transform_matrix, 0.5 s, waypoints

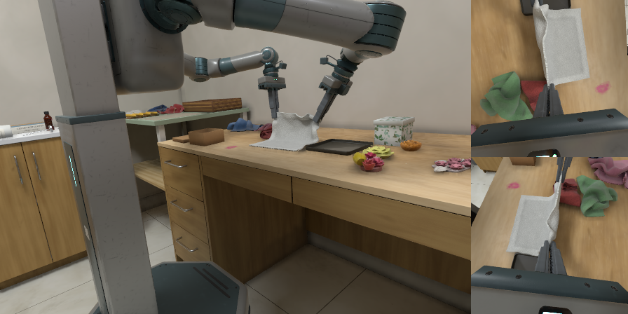R 636 -181 827, -10 50 -86, 100 4 -9, 5. L 636 39 837, -9 -16 -98, -100 0 9, 3. Base. Camera -282 -832 962, 60 77 -23, 77 -63 -9
right matrix: 0.016 0.995 -0.098 0.636 0.864 0.036 0.501 -0.181 0.502 -0.093 -0.860 0.827; gripper: 0.005
left matrix: 0.017 -0.996 -0.092 0.636 -0.988 -0.003 -0.158 0.039 0.157 0.094 -0.983 0.837; gripper: 0.003
base: 0.000 0.000 0.000

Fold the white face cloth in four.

right matrix: -0.094 0.990 0.106 0.601 0.879 0.032 0.476 -0.187 0.468 0.138 -0.873 0.820; gripper: 0.006
left matrix: 0.019 -0.990 0.142 0.585 -0.991 -0.038 -0.129 0.037 0.133 -0.138 -0.981 0.836
